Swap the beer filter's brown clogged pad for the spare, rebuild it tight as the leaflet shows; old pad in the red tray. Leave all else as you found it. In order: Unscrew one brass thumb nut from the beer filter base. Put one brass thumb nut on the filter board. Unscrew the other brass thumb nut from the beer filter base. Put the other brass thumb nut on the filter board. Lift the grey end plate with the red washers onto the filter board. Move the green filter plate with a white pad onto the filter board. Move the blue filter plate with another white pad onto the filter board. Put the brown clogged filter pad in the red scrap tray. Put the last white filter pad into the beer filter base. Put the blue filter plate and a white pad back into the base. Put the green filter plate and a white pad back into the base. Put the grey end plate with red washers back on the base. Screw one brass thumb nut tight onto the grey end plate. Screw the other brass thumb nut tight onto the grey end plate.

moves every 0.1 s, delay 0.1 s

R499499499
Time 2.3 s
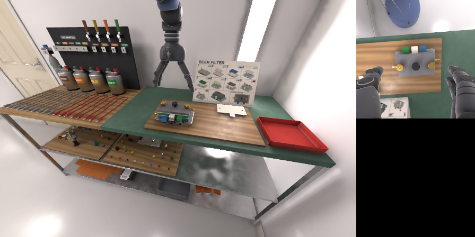C536 R493552388501600500406501534152t500408677i515590678m485590678e571454307

R499497499
R499491499e499494502
R499484499e499485502
R498477499e499480502
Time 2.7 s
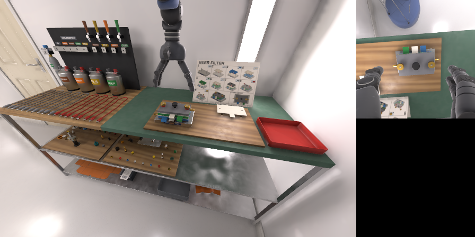C536 R493552388501600500406501534152t500408677i515590678m485590678e570453306

R498473499e497478500
R499474499e498479501
R499476499e499480502
R499477500e499480502
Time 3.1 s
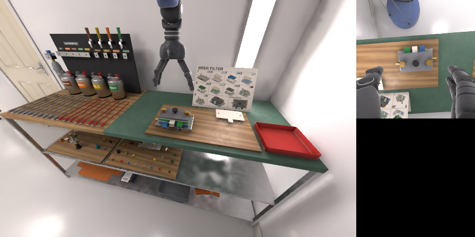C536 R493550388501600500406501534152t500408677i515590678m485590678e570453306

R499479499e499480502
R499478499e499481502
R499479499e500482502
R499479499e499482502
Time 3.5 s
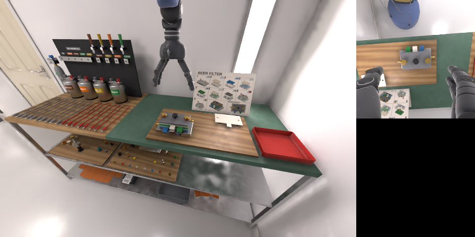C536 R493550388501600500406501534152t500408677i515590678m485590678e570454306

R499483499e500483503
R498489499e501487505
hold
hold
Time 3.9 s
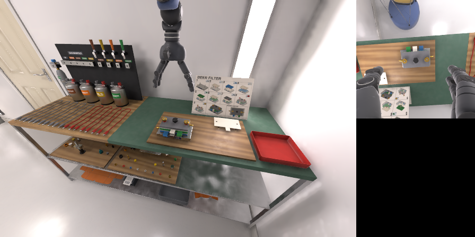C536 R493553388501600500406501534152t500408677i515590678m485590678e571454307

hold
R499497499
hold
B500502499
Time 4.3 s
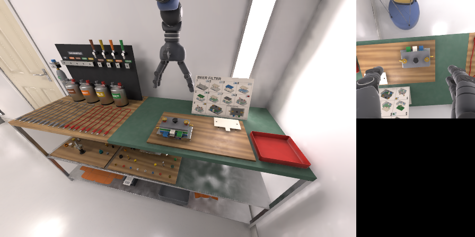C536 R493552388501600500406501534152t500408677i515590678m485590678e570454306

B499507497
B498514494
B497523491
B497531488
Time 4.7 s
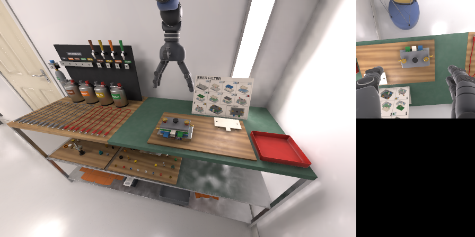C536 R492552388500600500406500534152t500408677i515590678m485590678e570453307

B496539484
B495546481
B495553479
B495559477
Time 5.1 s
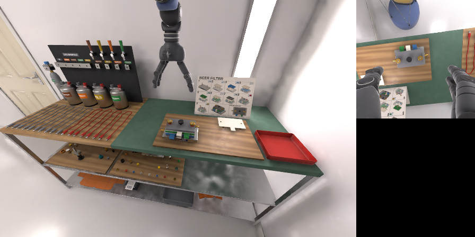C536 R492552388500600500406500534152t500408677i515590678m485590678e571454307

B494563475
B493567474
B493569473
B494572472
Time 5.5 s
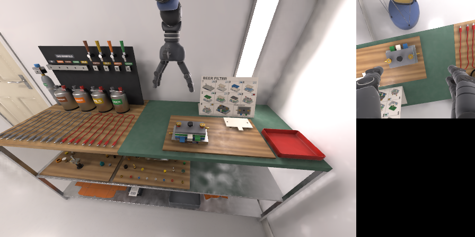C536 R493552388500600500406500534152t500408677i515590678m485590678e573454307

B494572472
B493572471
B493570472
B494567473
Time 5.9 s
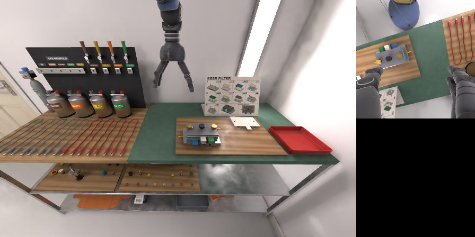C536 R493552388501600500406501534152t500408677i515590678m485590678e574454306

B494565474
B494559477
B495554479
B495549481
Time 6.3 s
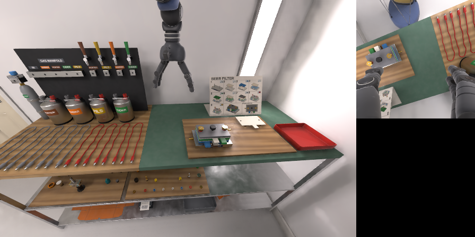C536 R493552388501600500406501534152t500408677i515590678m485590678e573454306

B496542483
B497534486
B497525490
B498517493
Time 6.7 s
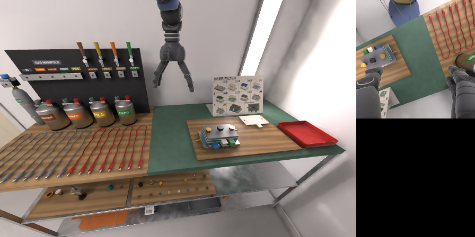C536 R493552388501600500406501534152t500408677i515590678m485590678e572453306

B499509496
hold
hold
hold
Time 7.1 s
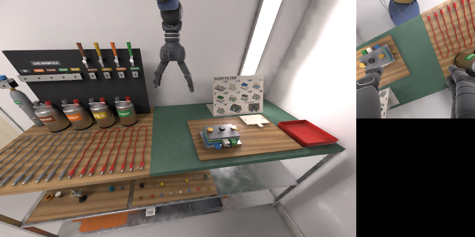C536 R493552388501600500406501534152t500408677i515590678m485590678e571453306

R499499499
hold
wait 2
R505498497500504500500t500505500i500495500m500495500
R512499495500509500500t500512500i500488500m500488500e510496494
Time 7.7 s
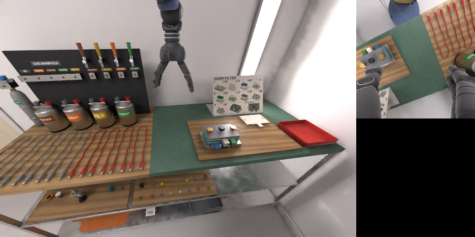C536 R493552388501600500406501534152t500408677i515590678m485590678e571453306

R523512491500515500500t500511500i500489500m500489500e522498494
R531526488500520500500t500510499i500490499m500490499e537509501
R536534488500522500500t500507499i500490499m500490499
R537535488500523500500t500506500i500489500m500489500
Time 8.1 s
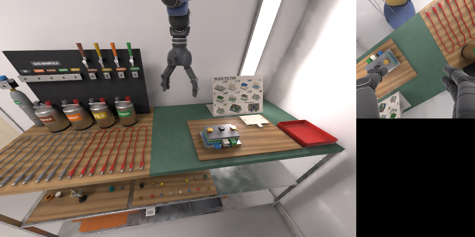C536 R502558385501600500415500553132t500421677i515577678m485577678e581454305

R536535487500524500500t500506500i500488500m500488500
R534535486500523500500t500507500i500488500m500488500e542523505
R535535486500523500500t500508500i500488500m500488500e540523503
R535535487500523500500t500508500i500488500m500488500e539525502
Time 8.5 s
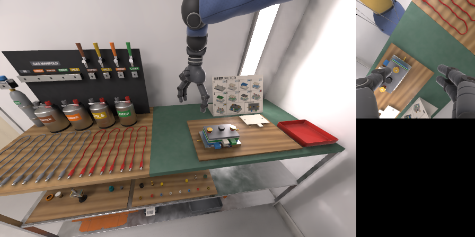C536 R520575379500600500441500581106t500431677i515560678m485560678e604466307

R535535487499523500500t500508500i500488500m500488500e538526502
R535535487499523500500t500509500i500488500m500488500e536526500
R533533488500522499500t500509500i500488500m500488500
R529531489500520499500t500510500i500495500m500495500
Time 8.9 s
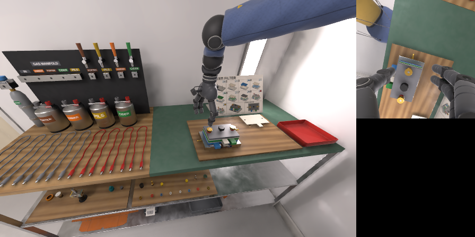C536 R533589375500600500469500595084t500440677i515547678m485547678e617474307

R519525493500513500500t500510500i500495500m500495500
R508519496500506500500t500512500
R501509499t500507500i500499500m500499500
R498502499t500507499i500493499m500493499
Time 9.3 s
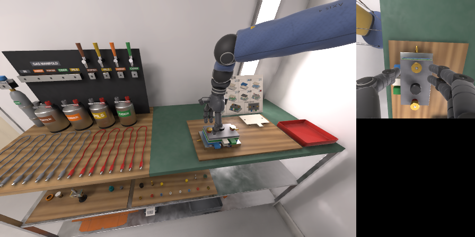C536 R542601372500600500489500599062t500455677i515540678m485540678e626483308

R498499499t500503500i500498500m500498500
Rt500508499i500495499m500495499
Rt500502500i500502500m500502500
hold
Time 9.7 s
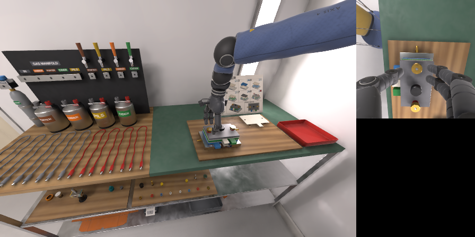C536 R542601372500600500489500599051t500462676i515536677m485536677e626483308

R498498499
R497498499
hold
hold
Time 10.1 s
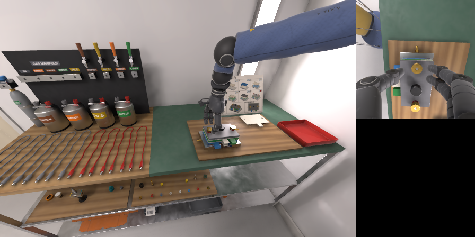C536 R542601372500600500489500599054t500461676i515538678m485538678e626482308

hold
R498505499t500508500i500492500m500492500e499502503
R497512499t500511500i500489500m500489500
R497513499t500511500i500489500m500489500
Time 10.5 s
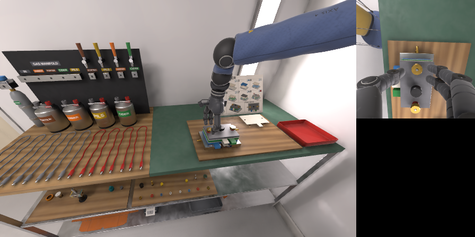C536 R542604372500600500489500599042t500467676i515532678m485532678e625483309

R499509499t500511500i500489500m500489500
Rt500511500i500489500m500489500
R499500499t500511500i500489500m500489500
Rt500501499i500499499m500500499
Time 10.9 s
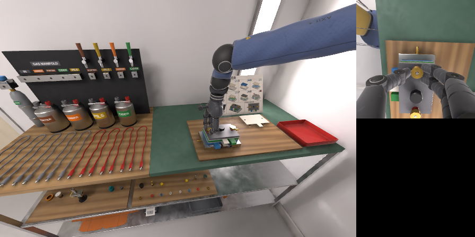C536 R542606371500600500489500599020t500479677i515522678m485521678e626485310

Rt500509495i500492496m500494496
R499500499500498500500t500520489i500484492m500485493
R499499499500495500500t500521490i500483493m500484494
R499498499500487500500t500518492i500484494m500486495
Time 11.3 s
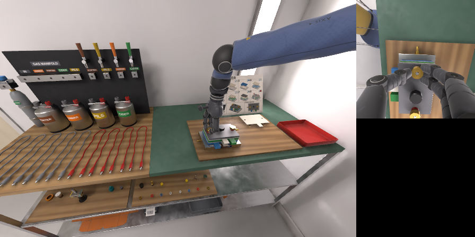C536 R542606371500600500487500599017t500481675i515521677m485520676e626485310

R499498500500477500500i500484495e496494498
R499498500500465499500
R499498500500456499500t500521491i500482494m500484495
R499498500500452500500t500524489i500480492m500481493e494489496
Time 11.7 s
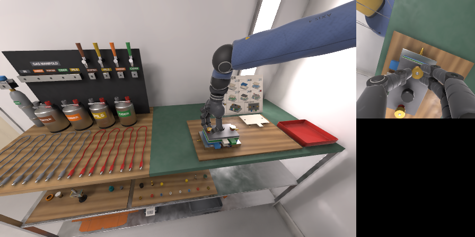C536 R542606372500600500449500586017t500481675i515521677m485520677e624482309

R499498500500451500500t500527487i500477491m500479492
R499498499500451500500e492488496
R498498499500452500500t500526487
R498498499500451500500e491488496
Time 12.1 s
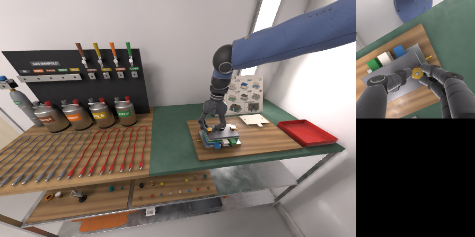C536 R542606372500600500405500531016t500481675i515520677m485519677e621477307

R498498499500450500500
R498498499501450500500e489487496
R498498499501449500500
R498498498500449500500
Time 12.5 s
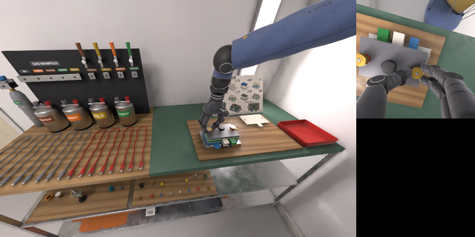C536 R542606372500600500413500451016t500481675i515520677m485519677e616470304

R498498498500449500500e487487496
R498498498501449500500
R498498498501449499500
R498498498500453499500e485488497
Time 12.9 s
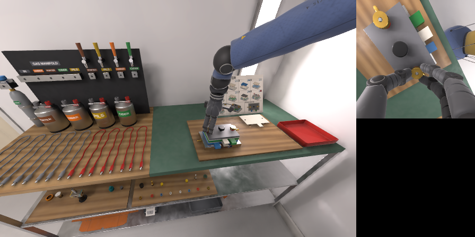C536 R542606373499600500462500407016t500480675i515520677m485519677e612466303

R499498498500470500500
hold
hold
hold
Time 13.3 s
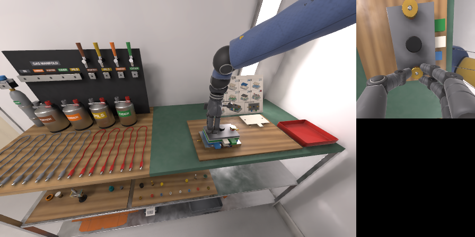C536 R542606373499600500498500400016t500480675i515520677m485518677e608462302

R502498496t500514494i500489496m500490496
R503498494t500499500i500499500m500499500
R496498491t500499500i500502500m500502500
R487499489t500499499i500504500m500503500
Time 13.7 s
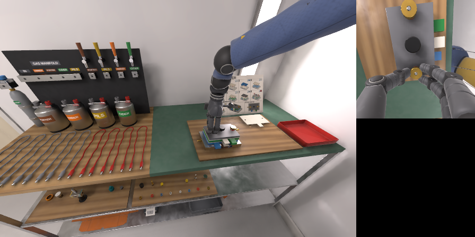C536 R542606372499600500497500400020t500476676i515519677m485518677e609462301

R479500484t500502499m500504500
R478500479i500503500e492498502
R493499476t500508498
R510499477t500508497
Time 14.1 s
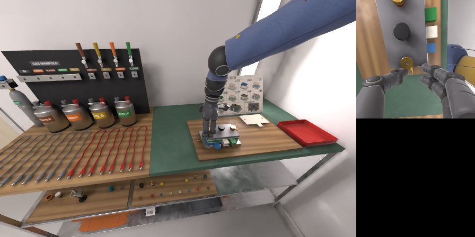C536 R535606365500600500498500400027t500473676i515523677m485522677e606461301

R522499486
R528500496
R526500508t500498501
R519500517t500497502e505503501
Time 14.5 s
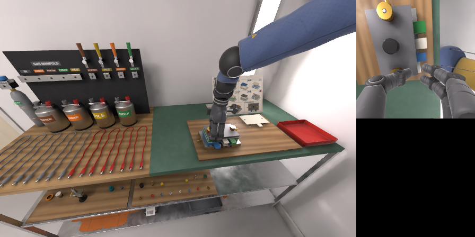C536 R545606361499600500497500400020t500480673i515523677m485522677e613460297

R502499521t500497502
R486498520t500496501i500501500m500502500
R475498513t500496501i500501501m500502501
R468498503
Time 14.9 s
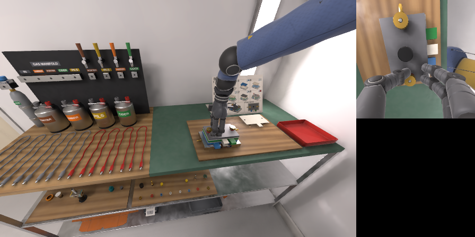C536 R543606370499600500496500400030t500471677i515524677m485523677e609462300

R469499490
R475499480t500505499e492498501
R494499476t500506499
R512498477
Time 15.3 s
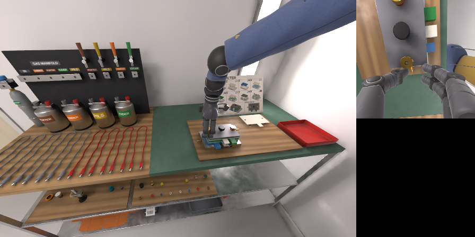C536 R535606365500600500497500400029t500473676i515525678m485524678e606461302

R523499486t500501500i500501500m500501500
R529500496
R528500509t500494502e513503495
R521500518t500492502
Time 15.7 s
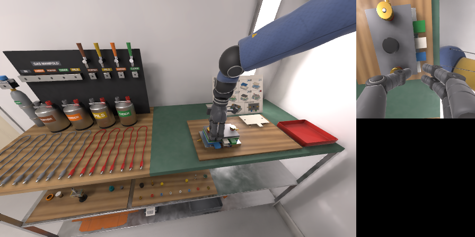C536 R546606362499600500497500400023t500479675i515525678m485525678e614460296

R502500522t500492502
R485499520
R475498512t500499500
R470498502t500501500e481501512
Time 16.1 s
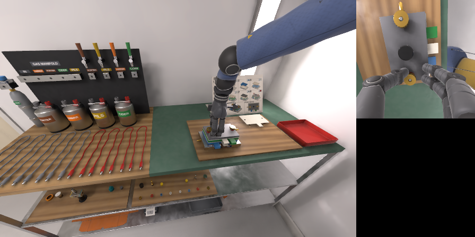C536 R544606370499600500497500400032t500470677i515525678m485525678e612462299

R471498491t500504499
R477498482t500506499
R494499477t500507499
R511499477t500505499
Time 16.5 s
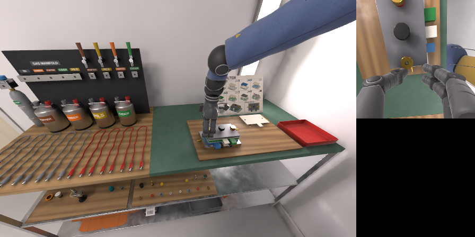C536 R536605364500600500497500400030t500473677i515525678m485525678e608461301

R523499485t500502499
R529500495e518500489
R527500508t500495502
R520500518t500493502
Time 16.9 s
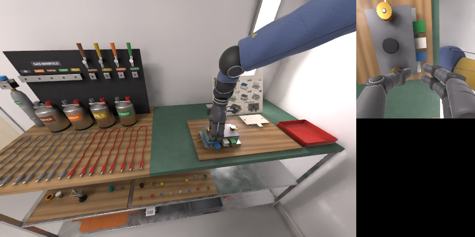C536 R544606361499600500497500400023t500479674i515525678m485525678e613460297

R503500522t500493502
R486499521t500493502
R475498513t500498501
R470498503e481500512
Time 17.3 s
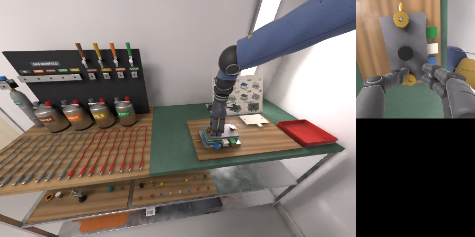C536 R543606370500600500496500400034t500469678i515525678m485525678e610462300

R471499491
R475498483t500505499
R486499486t500506498
R495499494t500503499
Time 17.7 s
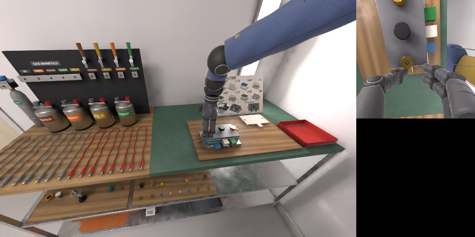C536 R534605366500600500497500400031t500472677i515525678m485525678e606461302

Rt500501500
Rt500499500
R500499498
R507498490
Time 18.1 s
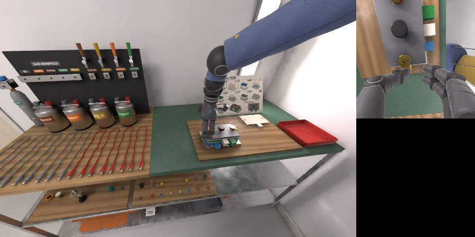C536 R534606366500600500497500400029t500473676i515525678m485525678e606461302

R515498483
R522499485e518498486
R529500495
R529500508t500495502
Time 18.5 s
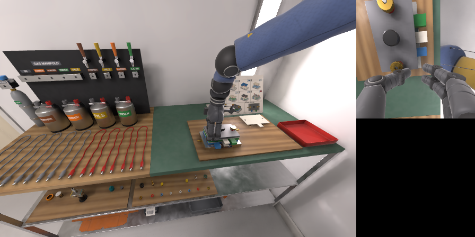C536 R543605361499600500498500400024t500479674i515525678m485525678e614460297

R523501519t500492503
R503500523t500492503
R485499521t500496501
R474498512t500501500e479501515
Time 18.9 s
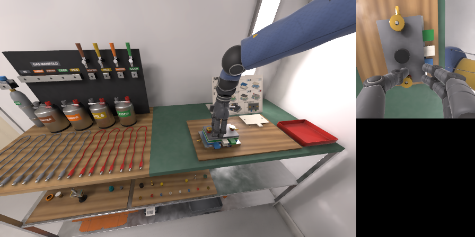C536 R546605368499600500497500400031t500472677i515525678m485525678e614462297

R471498502
R472498490t500504499
R478499481t500506498
R494499477
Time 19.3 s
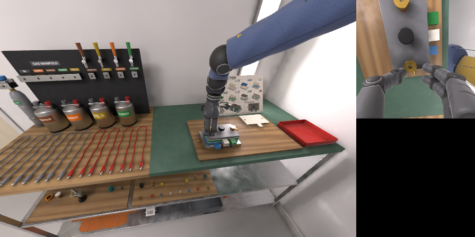C536 R536605368500600500497500400034t500469678i515525678m485525678e607462301

R511499478t500506498
R522499485t500502499e519498486
R529500495
R528500508t500495502
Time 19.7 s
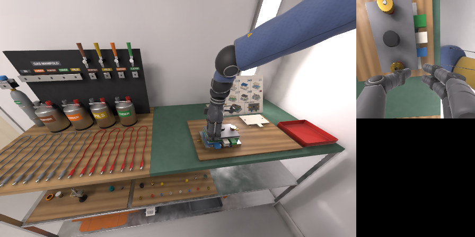C536 R541605361499600500498500400023t500480674i515525678m485525678e612460298

R522500518t500493503
R504500522t500491503
R486499520t500495502
R474498512t500499500e479501515
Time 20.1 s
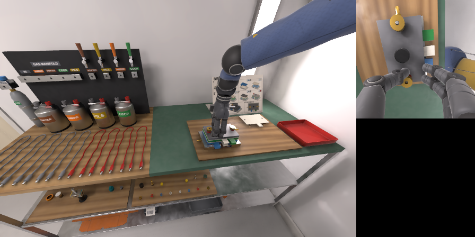C536 R546605368499600500497500400030t500473677i515525678m485525678e614462297

R470498502
R471498490t500504499
R478498481t500506499
R495499477
